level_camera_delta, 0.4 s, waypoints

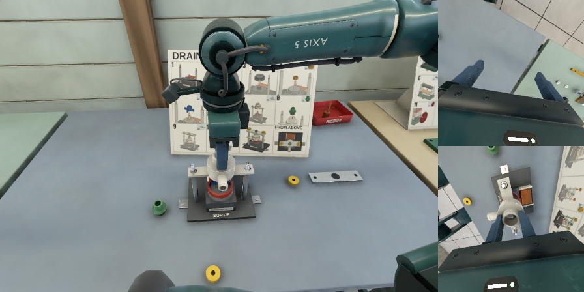R 4 303 307, 0 100 0, -7 0 100, 33. L -436 250 180, 0 100 0, -96 0 -27, 110. Base. Head -16 42. Camera 1264, 0 67 75, 100 0 0

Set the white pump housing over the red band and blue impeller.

R500523500500500500467 B500500500
